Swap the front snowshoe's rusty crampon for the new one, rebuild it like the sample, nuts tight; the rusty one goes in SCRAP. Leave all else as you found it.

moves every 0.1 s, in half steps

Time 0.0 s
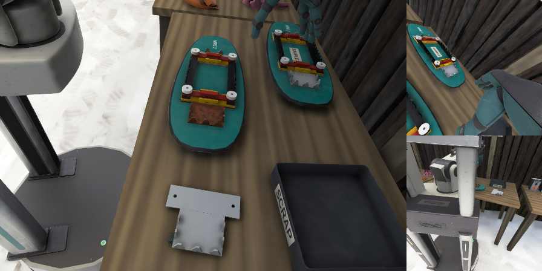C548 R547561378500600500598500522093t515490622i521603619m504605623r487605619l472601598e498518373

R502500499
R502494499
R503482501e500480500
R503466501e500464500
R502458499e501456502
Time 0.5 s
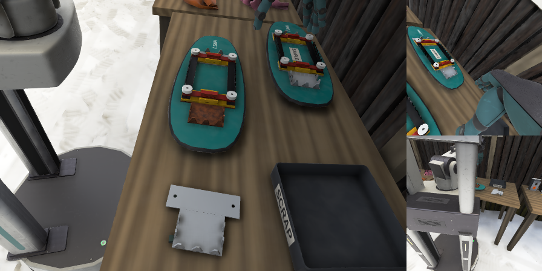C548 R548555378500600500598500522093t515490622i521603619m504605623r487605619l472601598e498513373

R502462499e500460500
R502472499
Re500488500
hold
hold
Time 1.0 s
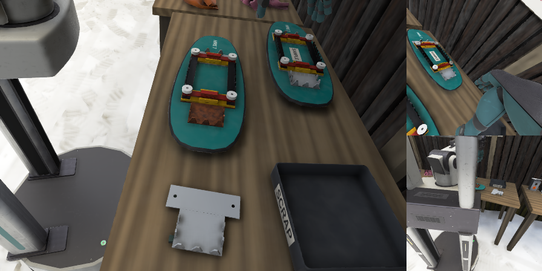C548 R547550378500600500598500522093t515490622i521603619m504605623r487605619l472601598e498507373

R503500501
hold
hold
B495503496
B488510489
B479517482
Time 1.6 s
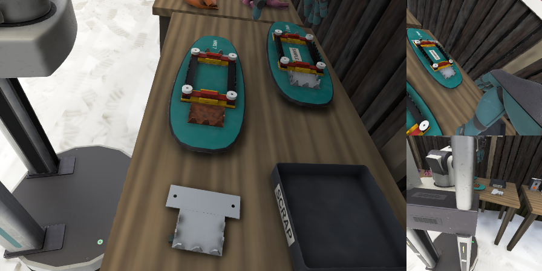C548 R544551376500600501598500520093t515490622i521603619m504605623r487605619l472601598e495507373

B472522476
B466527470
B461531466
B458534463
B456535462
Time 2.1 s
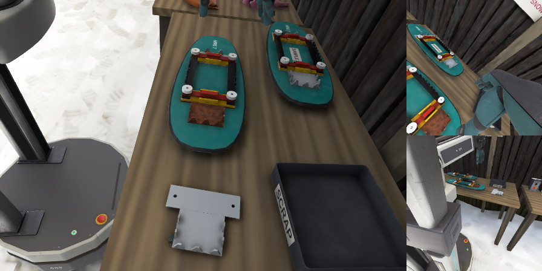C548 R517550370500600501600500507093t515490622i521603619m504605623r487605619l472601598e470507372

B457535463
B459533464
B463530467
B468526472
B475520478
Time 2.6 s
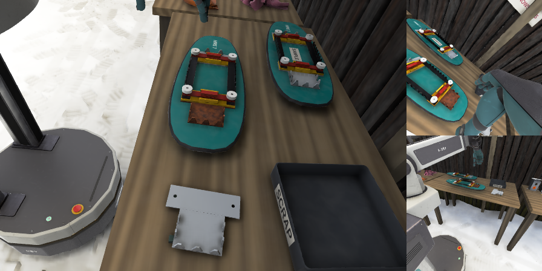C548 R490550367500600500600500495093t515490622i521603619m504605623r487605619l472601598e443507376

B483513485
B491507492
hold
hold
hold
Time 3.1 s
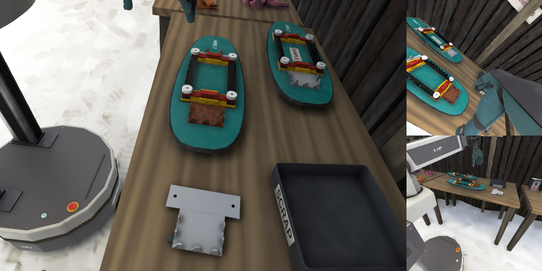C548 R486551367500600500600500493093t515490622i521603619m504605623r487605619l472601598e437507377

hold
hold
hold
hold
E510498
E535492
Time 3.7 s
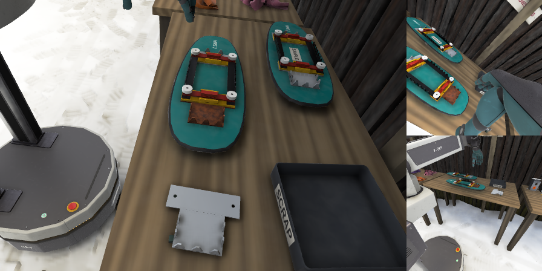C548 R486550367500600500600500493093t515490622i521603619m504605623r487605619l472601598e437507377

E566485
E590480
E595479
E578483
hold
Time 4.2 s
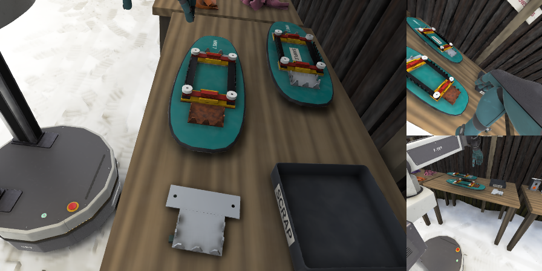C548 R486550367500600500600500493093t515490622i521603619m504605623r487605619l472601598e437507377

hold
hold
hold
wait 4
Rr500497501
Ri501500500m501500500r500478503l501490505
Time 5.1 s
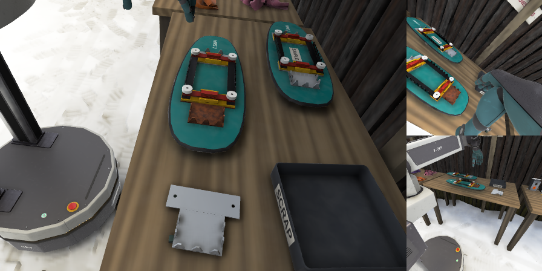C548 R486550367500600500600500493093t515490622i521603619m504605623r487605620l472601598e437507377

Ri502500500m502500500r501450493l503466506
Ri502500500r503435467l507442491
Rr503453460l508446473
Rr502477467l505468472
Rr501496489l504488478
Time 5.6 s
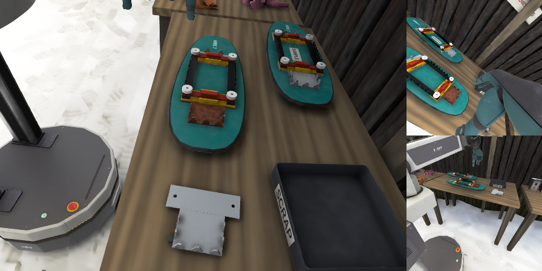C548 R486550367500600500600500493093t515490622i523603619m506605623r490534585l479536582e437507377

Rr501499497l503497493
R504504501500502500500t500503500i500498501m500498500r501499496l502498494
R514514509500510500500t500506500i500495502m500494500
R527528520500522500500t500509500i500492502m500491500
R546550538500538500500t500510500i500491503m500489500
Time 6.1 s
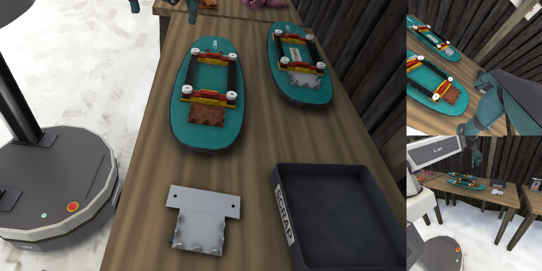C548 R488553368500600500599500487091t515494622i523600620m506601623r492532579l481532571e439510380

R564568551500550500500t500511500i500491502m500489500
R574576558500558500500t500511500i500492502m500489500
R579580561500562500500t500510500i500492501m501489500
R579582563498562500500t500508500i500491500m501489500
R577580562498562500500t500506500i500490500m500489500
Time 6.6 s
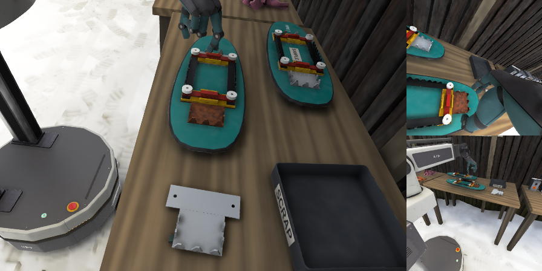C548 R507575385499600500577501436057t515512622i523584623m507582623r492531578l481532571e460526404

R574576560500560498500t500505500i500490500m500495500
R564566552500552498500t500506500i500495500m500495500
R546548536500536498500t500506500i500496500m500496500
R527528520500522500500t500499500m500498500
R512512505t501516496i499487498m499489497r500499497l501500498
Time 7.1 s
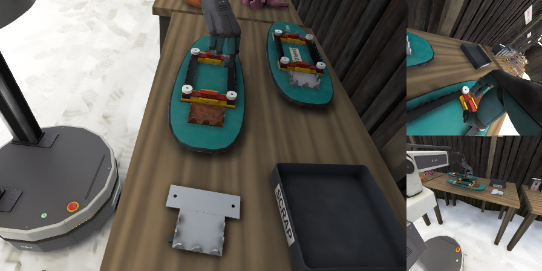C548 R522590397500600499544500410040t515519622i523575623m506573623r492531578l481532571e482539421

Rt500498500i500498500m500499500r499500500l501500500
Rt499499500
Rt499497501i501504501r500500501
R500500500
hold
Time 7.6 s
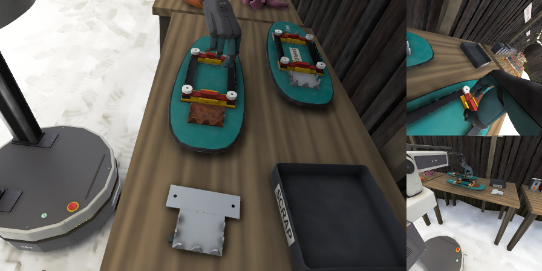C548 R522591398500600500544500410035t515522622i524572623m506572623r491531579l482532571e482539421

R503502495500508500500
R506506490502520500500
R509512486502538500500
R513516478500558500500
R516520473500574500500
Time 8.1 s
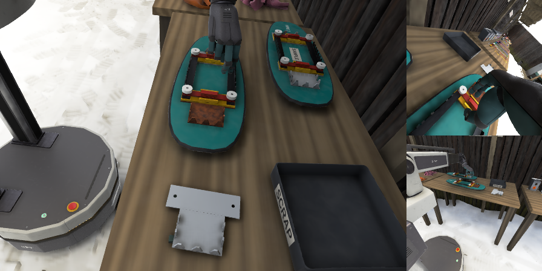C548 R524594394501600501509501400034t515523622i524572623m506572623r492531579l482532571e491541421

R520524471500582502500
R519526469500584502500
R519526469500584502500
R517524469500580502500
R518522471500576500500
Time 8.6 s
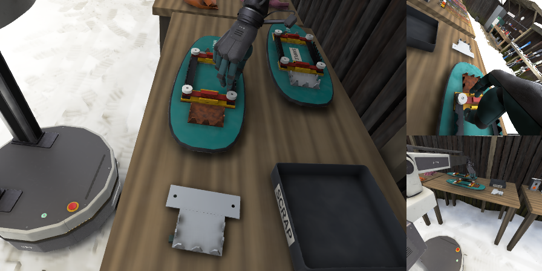C548 R529601386501600500436501423034t515523622i524572623m506572623r492531579l482532571e517547413

R513518476500558500500
R509512486500538502500
R504506491500520502500
hold
hold
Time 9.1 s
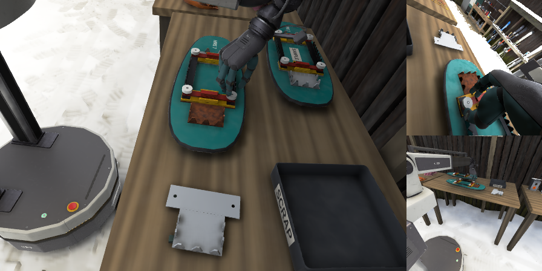C548 R531603383500600500418500442034t515523622i524572623m506572623r492531579l482532571e526550405

R498510499
R498520499500498500500
R498522499
R500520498
R500512498
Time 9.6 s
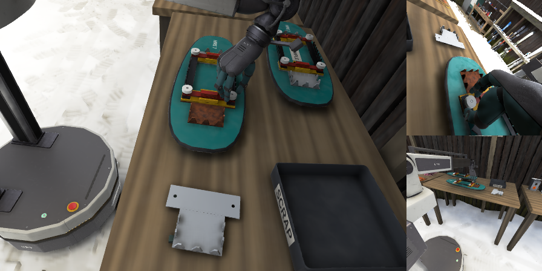C548 R530608383500600500419500441034t515523622i524572623m506572623r492531579l482532571e526554405

R500504500
hold
hold
Rt500502500i500496500m500498500
Rt500505500i500493500m500495500
Ri500492500m500495500
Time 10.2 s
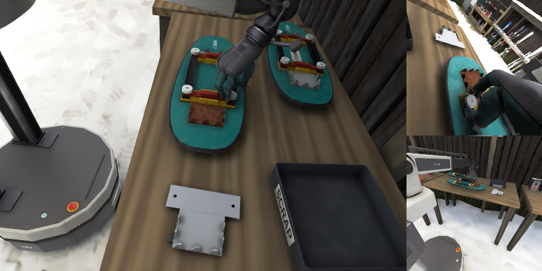C548 R530608383500600500419500441027t515526622i524567623m506569623r492531579l482532571e526554405

Rt500504500i500492499m500495500
Rt500504500i500493499m500495500
Rt500499500i500498500m500495500
Rm500494500
Rt500506499i499497500m500498499r500500499
Rt501512497i499494499m500495497r500499496l501499497
Rt501516495i498491498m499493496l502499496
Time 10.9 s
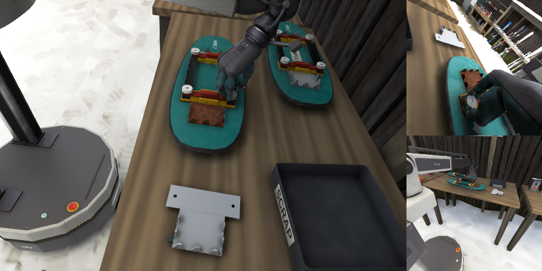C548 R530608383500600500419500441021t515528622i524563623m507564623r492531577l482532569e526554405

R502500500500494500500t501510497i499494499m499495498r500499496
R502500500500474500500r500499496l502499496
R500500500500448498500i499493499r500499496l501499496
R500500500500420498500t500510497i499492498m500494497r500499496l501499496
R502500500500400500500t500512496m500493497r500499496l501499496
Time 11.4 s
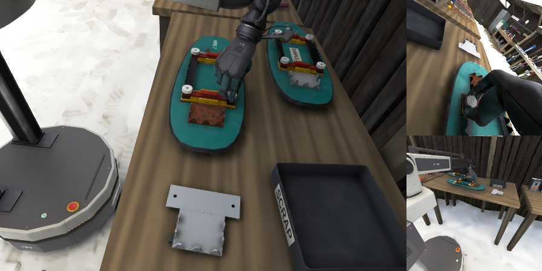C548 R530608383501600500446501416020t516528622i524564623m506564623r492529572l483530563e517554410

R502500501500390500500t500513496i499491498r500499496l501500497
R500500502500388498500r500499496
R500500502498388499500r500499496l500501498
R500500502498386499500i498491498r500500496
R500500502500386498500
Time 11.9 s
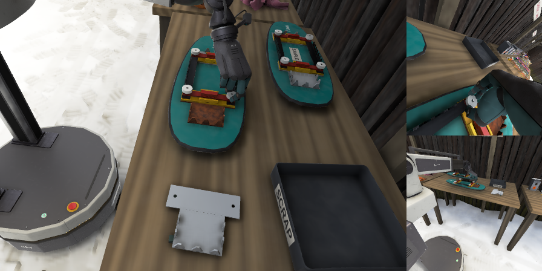C548 R530608384499600500556501417020t514529621i524564623m506564623r492528567l483530558e490554409

R499502502501386498500m500492497r500500497l500501499
R498502500501392498500
R498500500500396498500
R498500500500398498500r500501498
R498500500502398500500
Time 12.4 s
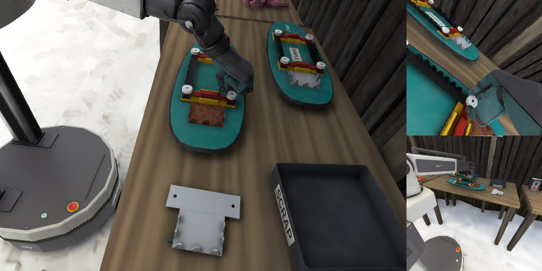C548 R530608384500600499600500502020t514529621i524563623m506565623r492529564l483531557e478553389

R500500500502394500500
R500500498502390500500
R500500498502388500500
R500500498502388500500
R500500498500388500500
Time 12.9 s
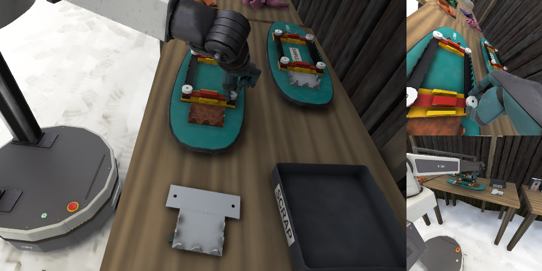C548 R530608384501600500548500588020t514529622i524562623m506564623r492529564l483531557e494554368

R500500498500388502500t503513496m500493498
R501500498500388502500
R501500498500390502500
R500500500499420502500
R500500500499466502500
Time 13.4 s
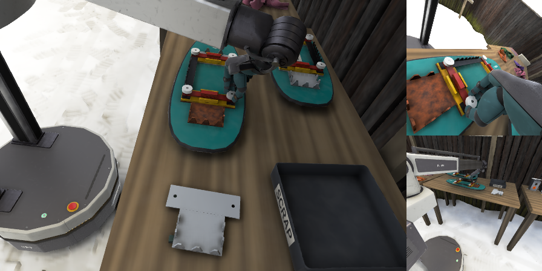C548 R530608383501600500464500593020t515528622i524562623m506563623r492529564l483531557e519554367

R500500500500492502500
hold
Rt500513496m500495498
Rt500506498i499496499m500497499
Rt500499500i500501500m500501500r500501500
R502498500498502500500r500501500
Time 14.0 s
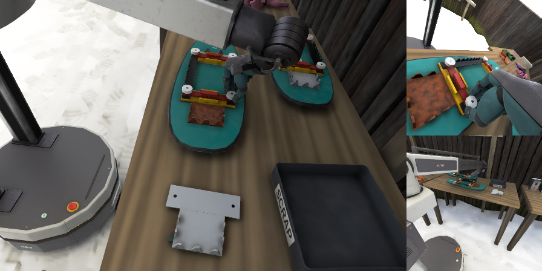C548 R530608383500600501460499592022t515527622i524563623m506564623r493529564l483531557e521554367

R502496500i500501500m500501500r500499500
R500494500500514500500t500499500m500501500r500499500
R500494500500532500500t500499500i500501500m500501500
R500496500500560500500t500495500i500505500m500505500r500500501l500500501
R500498500500590500500t500496500i500507500m500505500r499500504l500499505
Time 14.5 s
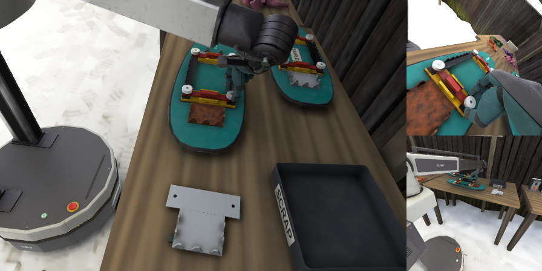C548 R530607384500600500486500599027t515525622i524566623m506567623r493529565l483531557e515553365

R498500500502608500500t500498500i500505500r499502509l500499507
R498500500501612498500t500501500l500500506
R500500500500614498500m501501500r500501505l500501504
R500500500500614498500r500501503
R500500500500612498500r499501504l500502506
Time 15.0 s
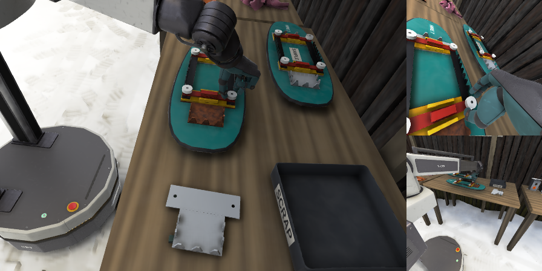C548 R530607384499600501585500552032t515524622i524571623m506571623r492531575l482531565e488553372

R502500500500612498500
R502500500498610499500
R502500501498606499500
R502498501498604499500
R502498500498602500500l500500501
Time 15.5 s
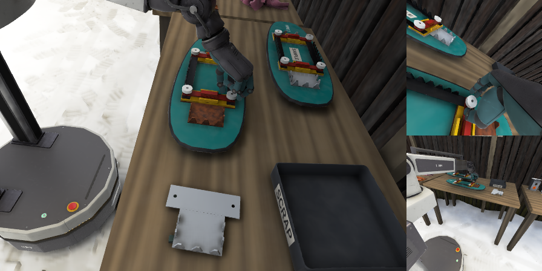C548 R530607384500600502589501455032t515524622i524571623m507571623r491531578l482532569e479552395

R504500499498604500500
R504500499498608500500
R503498497496612501500l500500501
R503498497496614501500
R503498497499614502500
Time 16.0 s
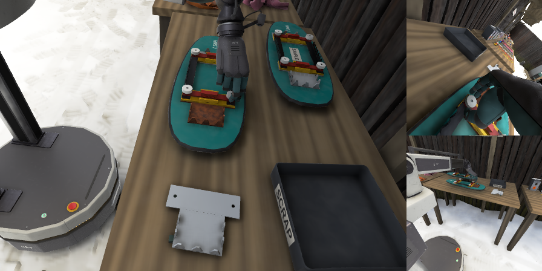C548 R530607384501600501506501400032t515524622i524571623m507571623r491531579l482532570e497553412

R501500498499614502500
R501502498499614502500
R502506500501614504500
R501506498501598504500
R500504498501556504500
